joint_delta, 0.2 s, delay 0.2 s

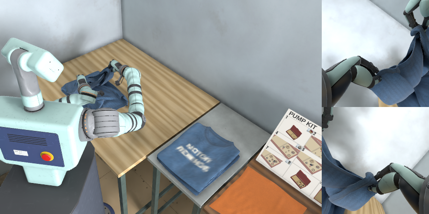R joints 46 22 -11 71 95 -48 -40, 664 -96 166, 45 51 -73, 48 56 68, 0, tips 13 31 105, 19 44 106, 1 41 106. L joints 48 1 -53 92 7 -144 129, 515 27 165, 55 39 -74, -61 -41 -68, 1, tips 15 -36 102, 19 -50 106, 3 -49 105. Torso joints 259. Base. Camera -647 -492 1174, 72 5 -69, 12 -99 5

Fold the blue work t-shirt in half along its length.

R443522504530516482487500t502524490i496483492m502493496 L478460463453526472577499t500487494i498514494m500506497 B500500500
